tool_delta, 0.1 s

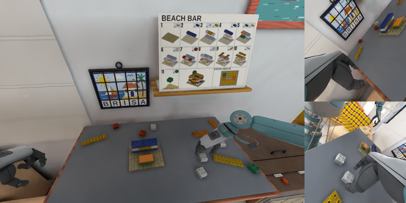R 244 494 296, -1 100 0, -100 -1 -8, 33, tips 15 14 124, 15 79 125, 6 44 74. L -388 395 173, 0 100 0, -15 0 -99, 26, tips 15 -18 124, 15 -75 125, 6 -44 74. Base. Head -16 34. Camera 548, 0 56 83, 100 0 0

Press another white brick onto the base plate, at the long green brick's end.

R500500501500499500501t500500500i500501500m500500500 L500500500500500500499t500500500i500500500m500500500 B500500500 E500500
